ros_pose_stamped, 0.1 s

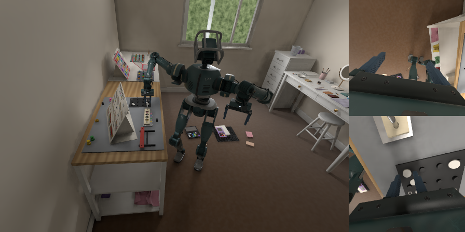R 184 -435 54, 0 0 -100, 50 -87 0, 33. L 478 328 318, 0 0 -100, 0 -100 0, 110. Base. Camera 1379 285 906, -76 -28 -59, -40 92 7
right_pose: {position: {x: 0.1842, y: -0.4345, z: 0.0543}, orientation: {x: 0.966, y: 0.259, z: -0.001, w: 0.001}}
right_gripper: {position: 0.0334}
left_pose: {position: {x: 0.4782, y: 0.3276, z: 0.3182}, orientation: {x: 1.000, y: 0.000, z: 0.000, w: 0.000}}
left_gripper: {position: 0.1100}
base: {forward: 0.0000, left: 0.0000, turn_left: 0.000}

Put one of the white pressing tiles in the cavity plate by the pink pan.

right_pose: {position: {x: 0.1842, y: -0.4347, z: 0.0399}, orientation: {x: 0.966, y: 0.259, z: -0.001, w: -0.002}}
left_pose: {position: {x: 0.4783, y: 0.3274, z: 0.3181}, orientation: {x: 1.000, y: 0.000, z: 0.000, w: 0.000}}
base: {forward: 0.0000, left: 0.0001, turn_left: 0.000}
